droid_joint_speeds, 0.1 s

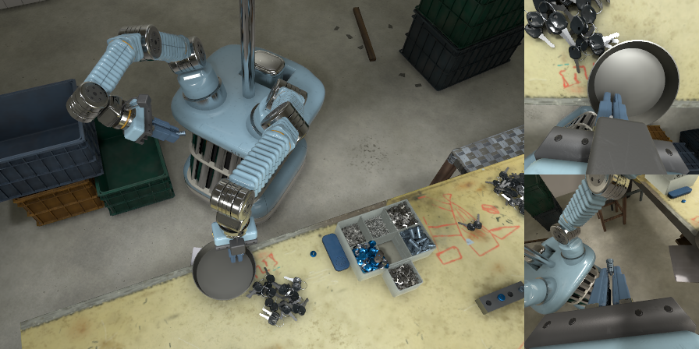R joints -32 45 -11 43 38 110 86, 471 85 127, -47 57 -67, 76 65 1, 11. L joints 13 40 25 37 -41 97 40, 632 378 29, 12 7 -99, 69 -73 3, 6. Torso joints 252. Camera 942 622 1028, -46 -26 -85, -51 86 1

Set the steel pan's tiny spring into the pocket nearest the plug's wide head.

[0.00, -0.01, 0.00, 0.01, 0.00, 0.00, 0.00, 0.91, -0.08, 0.12, -0.16, -0.20, 0.05, 0.14, 0.73, 0.91, 0.000]
